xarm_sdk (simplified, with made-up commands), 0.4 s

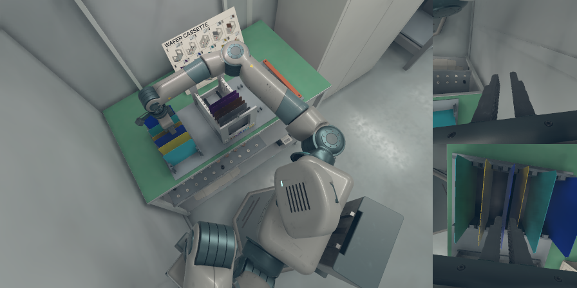R 653 -59 1029, 0 0 -100, 91 -42 0, 12. L 248 288 1303, 24 37 -90, 6 92 39, 20. Base. Camera 147 148 1948, 29 -25 -92, -83 -54 -12
right.set_servo_cartesian([652.9, -58.6, 1028.9, 179.9, -0.1, 65.2])
right.set_gripper_position(80)
left.set_servo_cartesian([247.9, 287.7, 1303.4, 156.4, 11.7, 171.4])
left.set_gripper_position(133)
base.move(0.0, 0.0, 0.0)

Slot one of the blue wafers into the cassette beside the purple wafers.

right.set_servo_cartesian([651.5, -57.6, 1007.5, 180.0, 0.1, 65.1])
left.set_servo_cartesian([247.8, 287.9, 1303.4, 156.5, 11.8, 171.4])
base.move(0.1, 0.1, 0.0)
